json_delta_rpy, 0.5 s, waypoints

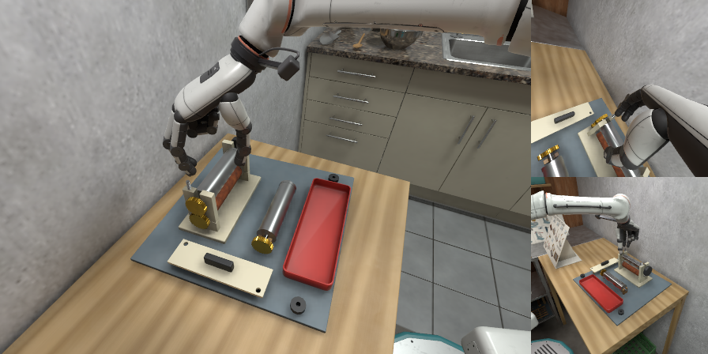R 693 -286 193, -2 1 -100, 96 27 -1, 74, tips 22 19 176, 34 114 178, 9 114 178, -14 57 94, -30 56 84. Base. Camera 551 127 532, 7 -74 -67, -99 -10 0

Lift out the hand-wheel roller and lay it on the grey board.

{"arm": {"position": {"x": 9.3, "y": -66.3, "z": -23.0}, "rotation": {"roll": -0.8, "pitch": -0.7, "yaw": -28.8}, "thumb": {"thumb_x": 0.1, "thumb_y": 0.1, "thumb_z": 0.0}, "index": {"index_x": 0.0, "index_y": 0.9, "index_z": 0.2}, "middle": {"middle_x": 0.0, "middle_y": 0.2, "middle_z": 0.0}, "little": {"little_x": 0.4, "little_y": 0.1, "little_z": 0.2}}, "base": {"forward": -0.1, "left": 0.1, "turn_left": 0.0}}
